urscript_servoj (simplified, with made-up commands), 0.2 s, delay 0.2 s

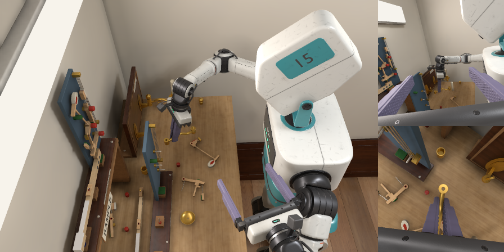R joints 71 47 -62 111 -105 96 33, 479 -186 134, 21 11 -97, 44 -90 -1, 9. L joints 21 48 55 136 -44 84 -2, 245 212 466, 36 -93 -7, -93 -36 -5, 128. Torso joints 389. Base. Camera 338 705 1275, 5 -64 -77, -100 -1 -6
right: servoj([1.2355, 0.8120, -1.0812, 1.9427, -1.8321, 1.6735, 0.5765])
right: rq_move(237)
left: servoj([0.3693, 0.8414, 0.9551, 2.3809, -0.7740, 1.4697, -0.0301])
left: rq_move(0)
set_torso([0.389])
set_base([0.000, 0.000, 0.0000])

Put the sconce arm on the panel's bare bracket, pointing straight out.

right: servoj([1.2947, 0.7865, -1.0691, 1.6648, -1.8850, 1.6875, 0.5968])
right: rq_move(255)
left: servoj([0.3695, 0.8416, 0.9558, 2.3811, -0.7732, 1.4700, -0.0298])
set_base([0.000, 0.000, -0.0003])
